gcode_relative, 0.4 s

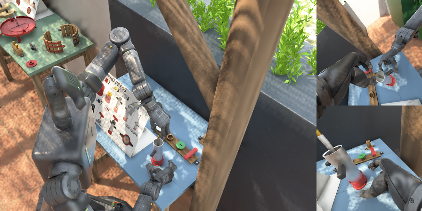R 361 88 40, -21 79 -58, 97 26 -1, 79, tips 15 0 125, 23 94 126, 6 94 126, -10 40 66, -22 40 59. L 347 139 236, 0 0 -100, -77 63 0, 24, tips 16 -26 125, 24 -65 126, 6 -65 125, -10 -40 66, -21 -39 60. Base. Camera 298 -715 1352, 3 68 -74, 100 -3 2

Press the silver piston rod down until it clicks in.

T1 G91 G1 X0.0 Y0.2 Z-0.1 A0.0 B0.0 C0.0 S78.8
T2 G91 G1 X-0.4 Y1.6 Z-35.6 A0.0 B0.0 C0.0 S22.7
